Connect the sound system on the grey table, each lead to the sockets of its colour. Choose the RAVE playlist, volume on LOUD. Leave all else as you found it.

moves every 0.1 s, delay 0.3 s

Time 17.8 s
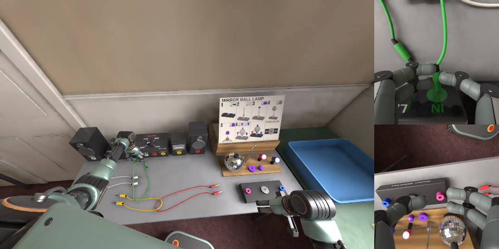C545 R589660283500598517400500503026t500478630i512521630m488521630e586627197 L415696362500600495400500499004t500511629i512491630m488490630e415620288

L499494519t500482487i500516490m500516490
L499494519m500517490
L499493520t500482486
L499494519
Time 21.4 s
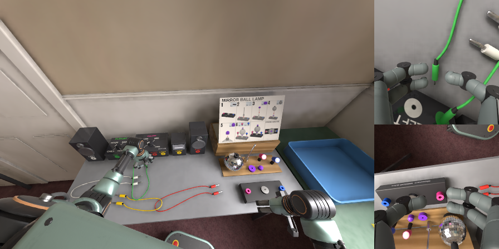C545 R588660283500598517400500503026t500478630i512521630m488521630e586627197 L431697354500600500420500440023t500520629i512481630m488481630e419626277

L499513503
L500512501t500496500i500504500m500504500
L500511499m500505500
L500508499t500496500i500505500
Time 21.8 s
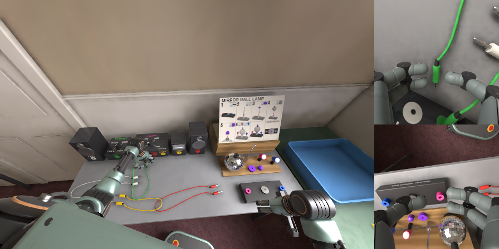C545 R588660283500598517400500503026t500478630i512521630m488521630e586627197 L431700355500600500419500441023t500520629i512481630m488481630e420626278

L500504499t500497500i500505500m500505500
Lt500497500i500505500m500505500
Lt500497500i500504500
Lt500497500i500504500m500505500
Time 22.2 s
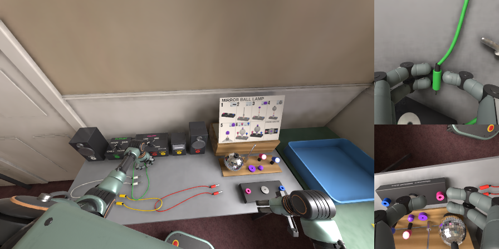C545 R588660283500598517400500503026t500478630i512521630m488521630e586627197 L431705355500600500419500441014t500517629i512485630m488485630e422627279

Lt500501500i500504500m500500501
Lt500501500i500500501
Lt500496497i500502498m500503498
L499499499t500490494i500505496m500507496
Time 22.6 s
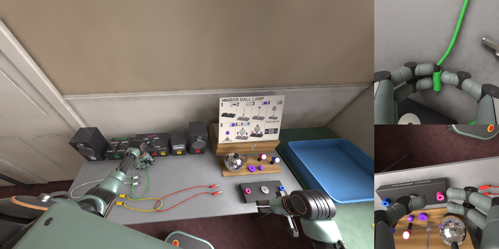C545 R588660283500598517400500503026t500478630i512521630m488521630e586627197 L431705356500600500419500441008t500514629i512489630m488489631e422627279

L499496499t500487493i500508495m500509495
L500489498t500489494m500509495
L501475492t500489494i500509495m500510495
L501463485
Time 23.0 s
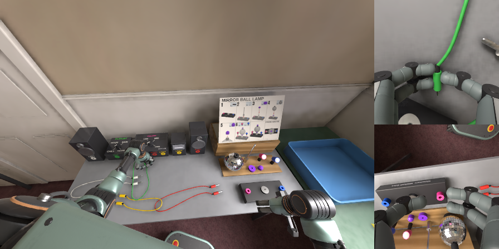C545 R588660283500598517400500503026t500478630i512521630m488521630e586627197 L431705355500600500419500441006t500513628i512490630m488490630e422627279

L501459480i500509496m500510495
L501462480m500510495
L501472485
L501483491
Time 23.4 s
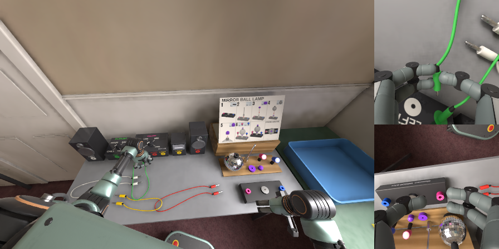C545 R588660283500598517400500503026t500478630i512521630m488521630e586627197 L431694352499600500419500441004t500512628i512491629m488490630e418627275

hold
L500497499
hold
hold
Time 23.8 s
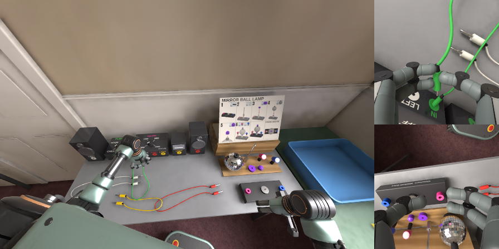C544 R589660283500598517400500503026t500478630i512521630m488521630e586627197 L432684347500600500419500441004t500512628i512491630m488490630e411625270

B500501500
B497508500
B493521500
B488536500
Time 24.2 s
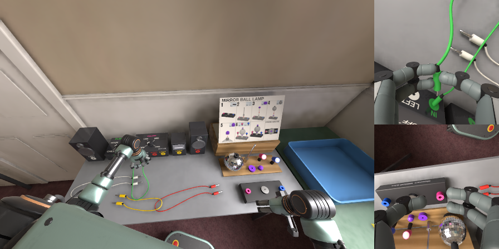C545 R588660283500598517400500503026t500478630i512521630m488521630e586627197 L432684347500600500419500441004t500512629i512491630m488490630e411625270

B484548500
B482556500
Lt500488493i500510495m500511495 B482556499
B483551499
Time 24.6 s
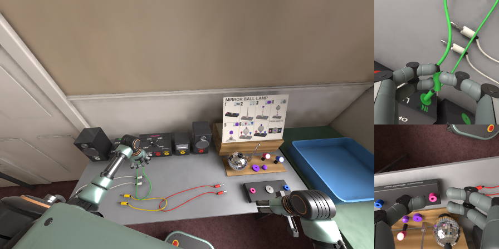C545 R587661283500598517400499503026t500478630i512521630m488521630e586627197 L430683346499600500419499441004t500512629i512491630m488490630e410625270

B486540500
B491528500
B496513500
hold
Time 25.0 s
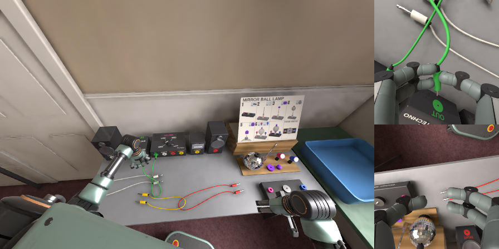C545 R589660283501598517400501503026t500478629i512521630m488521630e591627197 L433684347500600500419500441004t500512629i512492630m488491630e415625270

hold
hold
hold
hold
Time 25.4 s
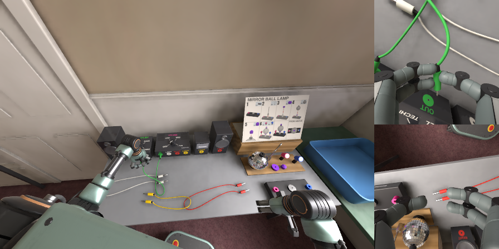C545 R589660283501598517400500503026t500478629i512521630m488521630e587627197 L432684347500600500419500441004t500512629i512492630m488491630e412625270

hold
hold
L501499499
hold
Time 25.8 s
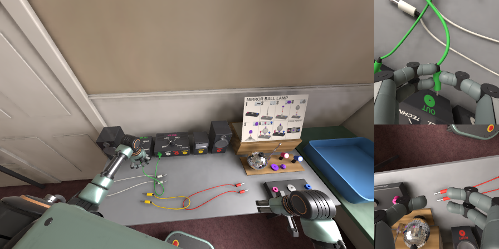C545 R589660283500598517400500503026t500478629i512521630m488521630e586627197 L432684347500600500419500441004t500512629i512492630m488491630e411625270

hold
L493500501499507500500
L486502503499516500500
L482509506498526499500
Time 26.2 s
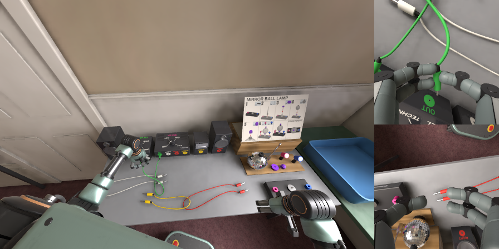C545 R588660283500598517400500503026t500478629i512521630m488521630e586627197 L431684347500600500419500441004t500512629i512492630m488491630e410625270

L482516508497533499500
L482518513497533499500
L484515516498528499500
L489514516499518499500
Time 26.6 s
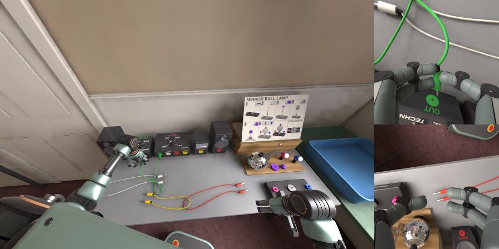C545 R589660283500598517400500503026t500478629i512521630m488521630e586627197 L426687349500600497406499465004t500512629i512492630m488491630e409624272

L494514514500508500500
L497510509
L499504505
hold
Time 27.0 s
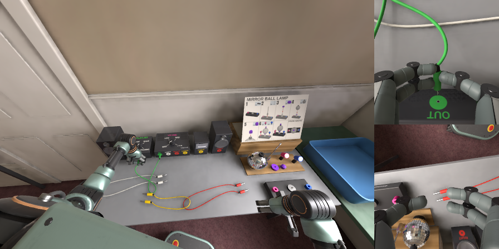C545 R589660283500598517400500503026t500478629i512521630m488521630e586627197 L420694355500600494400500498004t500512629i512492630m488491630e412622279

L500499500
hold
hold
hold
L500498501
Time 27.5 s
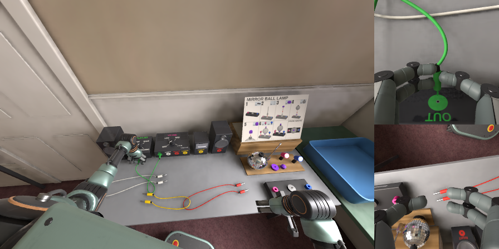C545 R588660283500598517400500503026t500478629i512521630m488521630e586627197 L420696357500600495400500499004t500512629i512492630m488491630e414622282

L499498504
L499498505501501499500
L499499505
L499499504500500500500
L500499504
